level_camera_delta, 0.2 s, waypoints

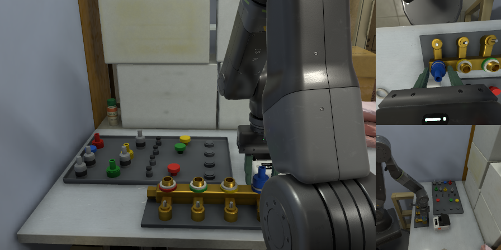R 159 404 643, 0 100 -1, -100 0 2, 47. Base. Camera 1228, 0 39 92, 100 1 0

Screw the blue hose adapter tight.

R500500500500500500460 B500500500
